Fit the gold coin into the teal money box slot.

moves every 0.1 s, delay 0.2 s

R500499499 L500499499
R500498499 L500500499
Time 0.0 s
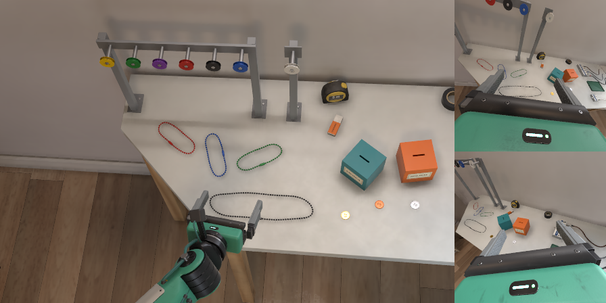C565 R627844379459539583588494546110e703867272 L471839375527545585596489475110e393806260

R500494499e500496500 Le500497502
R500490499e500491500 Le499493503
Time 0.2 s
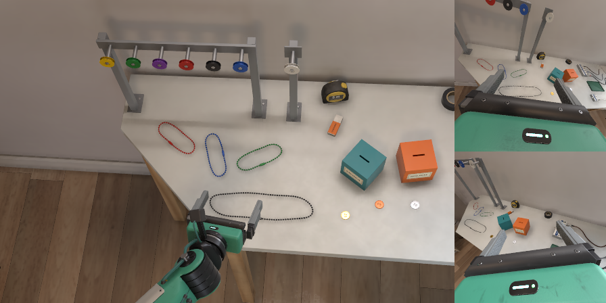C565 R626844379459539583588494546110e703867272 L471839375527545585596489475110e393806260

R501486498e500487500 Le499490504
R501484498e500484500 Le499488504
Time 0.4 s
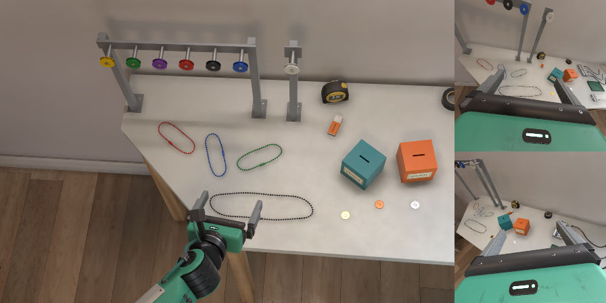C565 R626842379459539583588494546110e703865272 L471839375527545585596490475110e393804260

R500482499e500482500 Le499487505
R500481499e499482500 Le499487505
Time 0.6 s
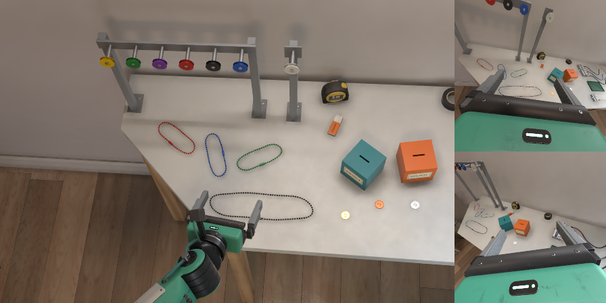C565 R627839379459539583588494546110e704861272 L471839375527545585596489475110e393801260

R500482499e499483500 Le499488505
R500484499e500485500 L500499498e499489504
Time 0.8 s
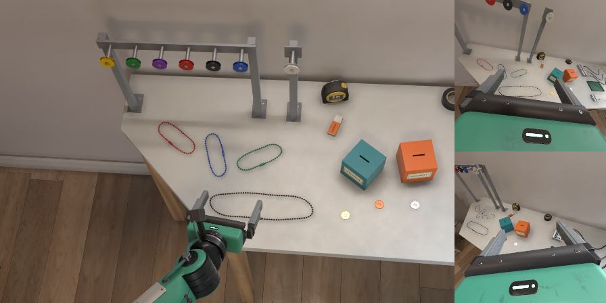C565 R627835379459539583588494546110e703857272 L471839375527545585596489475110e393798261

R500488499e500489501 Le500492504
R500492499e500493501
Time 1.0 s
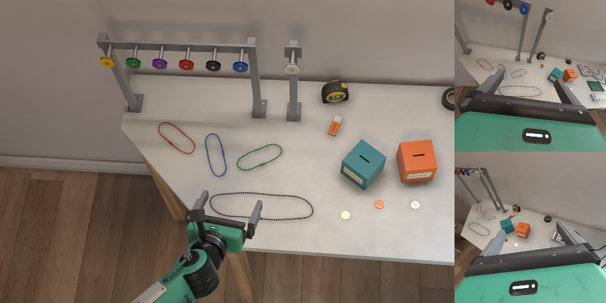C565 R626831379459539583588494546110e703854272 L471839375527545585596490475110e393796262

Re500497501
R501498499
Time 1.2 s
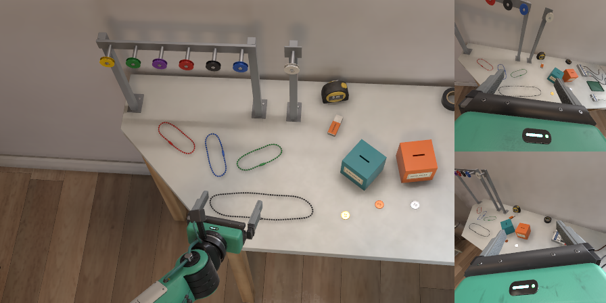C565 R626830379459539583588494546110e703852272 L471839375527545585596490475110e393794262

hold
hold
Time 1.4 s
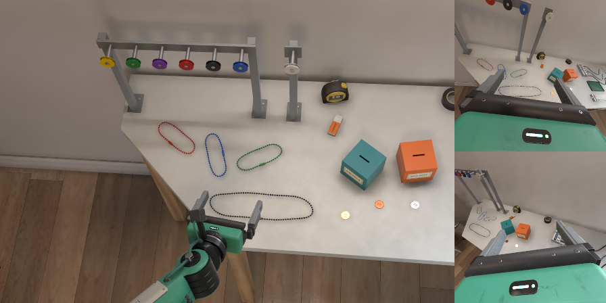C565 R627830379459539583588494546110e704852272 L471839375527545585596490475110e393794263

hold
L509506503497501500500
L519515508493502501500
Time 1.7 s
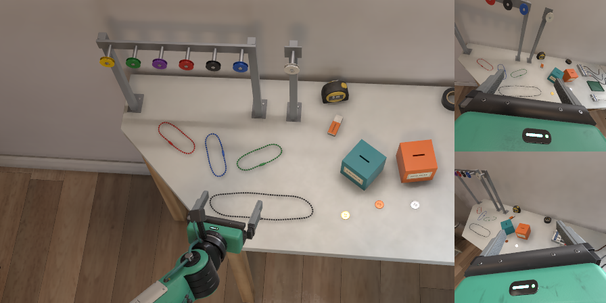C565 R627829379459539583588494546110e704851272 L471839375527545585596490475110e393794262

L529524513489503502500
L537529513487504502500
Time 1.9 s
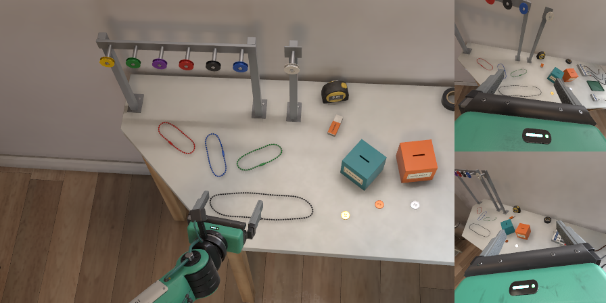C565 R627829378459539583588494546110e704851272 L474841376528548583596489474110e392798269

R500499499 L541530512486505503500
L542530510486505505491
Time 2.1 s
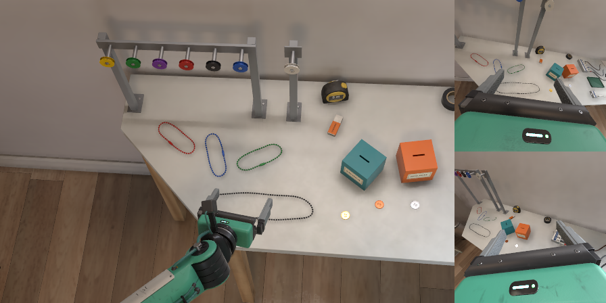C565 R627829379459539583588494546110e703852272 L480847379529555578595488473110e393808281

L541529510486504506500
L541530509486504507489e532538559
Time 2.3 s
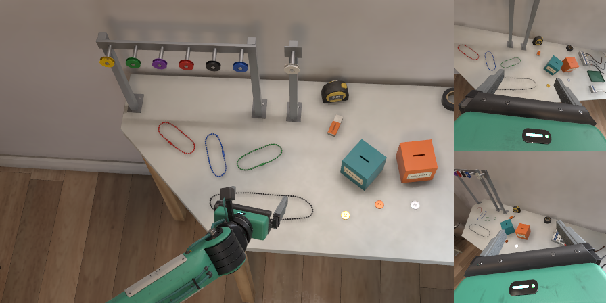C565 R626829379459539583588494546110e704851272 L489854382531564570595487470108e397819294

L541531508486504508500
R500499499 L539531508487504508488
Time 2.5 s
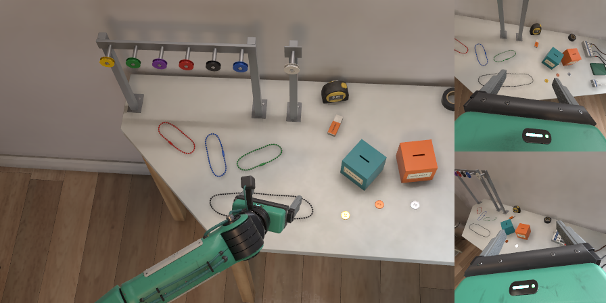C565 R627829379459539583588494546110e704851272 L498860385530573562594488469091e404828306

L538532507487505509500
L538533506487505510488
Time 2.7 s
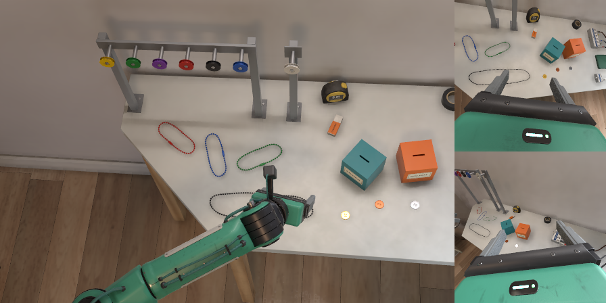C565 R627829379459539583588494546110e704851272 L507868387527580553594490467080e412834318

L537534505486506510500
L535536504486506510487
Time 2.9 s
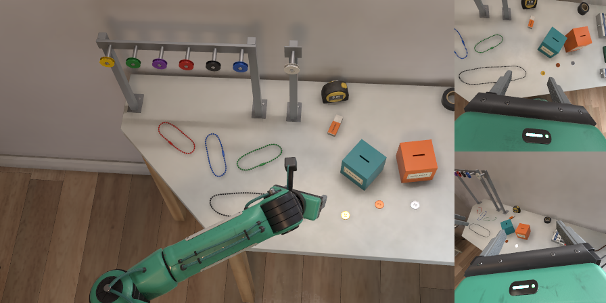C565 R627829379459539583588494546110e704851272 L515875389523587543593493464068e421839328

L532538503487506510500
L529540503488506510492
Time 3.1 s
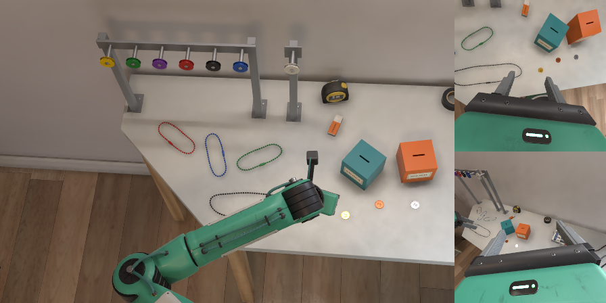C565 R627829379459539583588494546110e704851272 L523883390518593532592496460056e431842336

L525542502488506509500
L521543501488506508500
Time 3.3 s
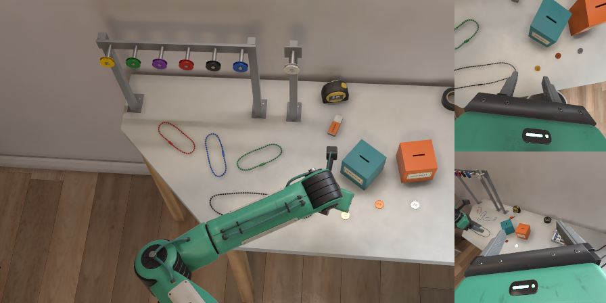C565 R627829379459539583588494546110e704851272 L530891391512597522590498457045e441845341

L513538499490506507500
L507532498492505505500
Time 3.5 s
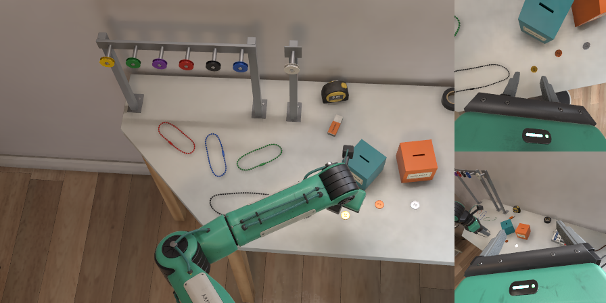C565 R627829379459539583588494546110e704851272 L536901392507599512588500453045e450848345

L502522498495503503500
L500513498497501502500
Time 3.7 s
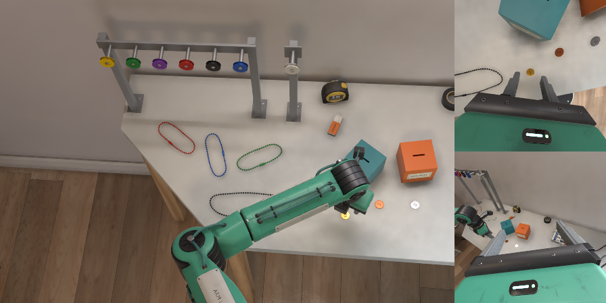C565 R627829379459539583588494546110e704851272 L538909392502600504586500449045e455851346

L499505499
hold
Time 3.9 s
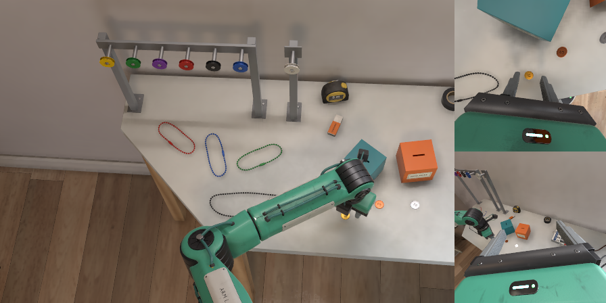C565 R627829379459539583588494546110e704851272 L539913392500600501585500447045e457852347

hold
hold
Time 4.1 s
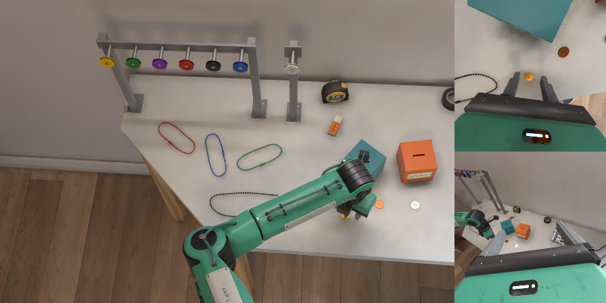C565 R627829379459539583588494546110e704851272 L539914392500600500585500447045e457852347

hold
hold
L499498499
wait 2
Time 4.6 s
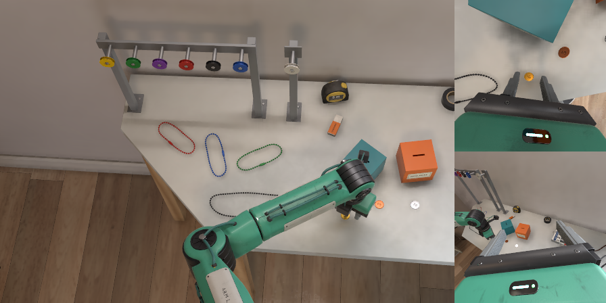C565 R627829379459539583588494546110e704851272 L539914392500600500585500447045e457852347

L499499499
hold
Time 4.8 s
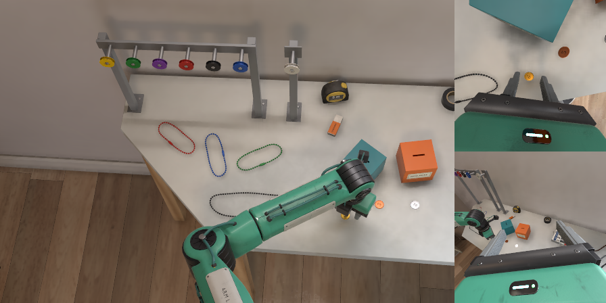C565 R627829379459539583588494546110e704851272 L538914392500600500585500447045e457852347

hold
L498501498
L498503498
L498504498
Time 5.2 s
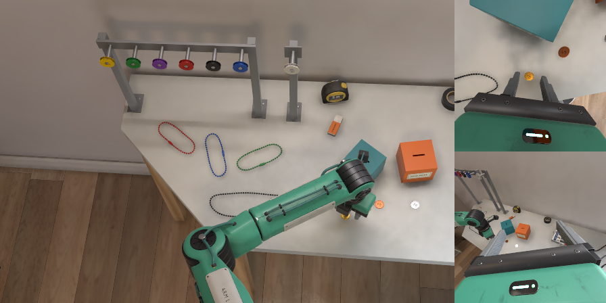C565 R627829379459539583588494546110e704851272 L538914391500600500585500447045e457852346

L498504498
L498505498
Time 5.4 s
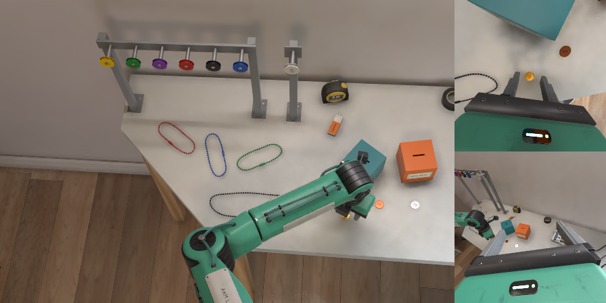C565 R627829379459539583588494546110e704851272 L538915391500600500585500447045e457852346

L499505498
L499504498
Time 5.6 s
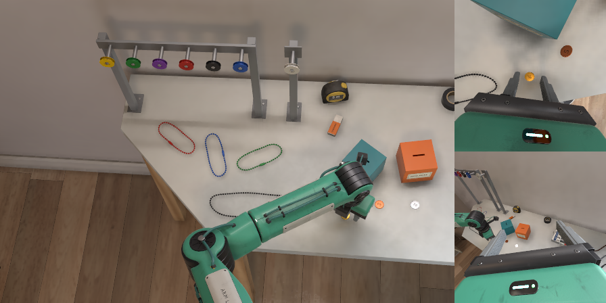C565 R627829379459539583588494546110e704851272 L538917391500600500585500447045e456853346

L499504499
L499504499
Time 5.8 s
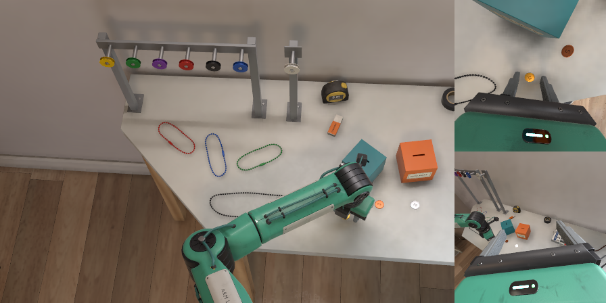C565 R627829379459539583588494546110e704851272 L538918391500600500585500447045e457853346

L499504499
L499503499
